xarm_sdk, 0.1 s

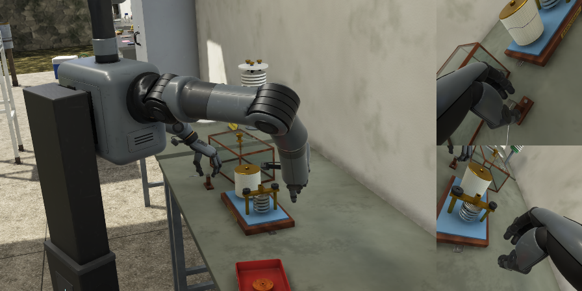R 477 -275 155, 11 7 -99, 80 59 13, 31, tips 17 23 124, 26 71 125, 6 71 124, -13 40 67. L 548 225 62, 0 0 -100, -62 78 0, 31, tips 17 -23 123, 26 -71 124, 6 -71 125, -15 -71 121. Base. Camera -629 -1216 837, 61 71 -34, 74 -67 -6
right.set_servo_cartesian([476.7, -275.0, 154.6, 172.4, 0.6, 126.4])
right.set_gripper_position(277)
right.move_thumb(16.7, 22.9, 123.6)
right.move_index(25.7, 70.7, 124.9)
right.move_middle(5.6, 70.8, 124.3)
right.move_ring(-13.1, 40.2, 66.6)
left.set_servo_cartesian([548.3, 224.7, 62.3, -179.8, 0.0, -141.5])
left.set_gripper_position(278)
left.move_thumb(17.0, -22.8, 123.3)
left.move_index(25.7, -70.6, 124.5)
left.move_middle(5.6, -70.9, 124.9)
left.move_ring(-14.7, -70.8, 121.2)
base.move(0.0, 0.0, 0.0)

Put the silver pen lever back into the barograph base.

right.set_servo_cartesian([479.8, -309.2, 138.5, 171.0, -0.1, 142.9])
right.move_thumb(15.9, 22.6, 123.9)
right.move_index(26.1, 70.1, 124.9)
right.move_middle(5.6, 71.2, 124.2)
right.move_ring(-13.3, 40.2, 66.2)
left.set_servo_cartesian([548.4, 224.7, 62.2, -179.9, 0.0, -141.5])
left.set_gripper_position(283)
left.move_thumb(16.3, -22.0, 124.0)
left.move_index(25.6, -70.6, 124.5)
left.move_middle(5.6, -71.1, 125.0)
left.move_ring(-15.1, -70.7, 121.3)
